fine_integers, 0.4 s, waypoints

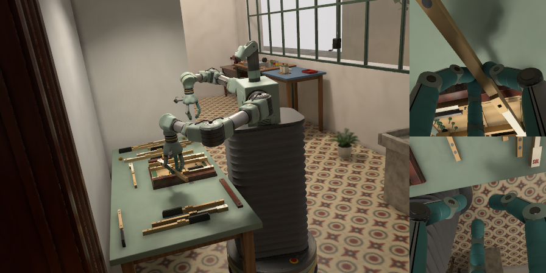R 370 -331 221, 0 0 -100, -53 -85 0, 32, tips 0 -24 147, 20 12 147, -21 12 146. L 490 255 122, 1 2 -100, 91 42 2, 7, tips 0 15 146, 5 -8 143, -5 -8 143. Base. Camera 395 1760 771, -4 -95 -31, -99 8 -12
37000,-33058,22090,30220,-8585,40,3168,0,-2400,14669,2037,1200,14657,-2076,1178,14638,48974,25510,12230,16827,26487,329,701,0,1476,14602,547,-827,14275,-537,-825,14272,0,0,0

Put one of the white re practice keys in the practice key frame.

37000,-33054,22096,30227,-8589,39,3178,0,-2364,14647,2062,1151,14680,-2059,1157,14680,49255,20802,12208,23677,20491,434,464,0,-630,13398,-1053,576,12881,1067,674,12874,-1,5,6
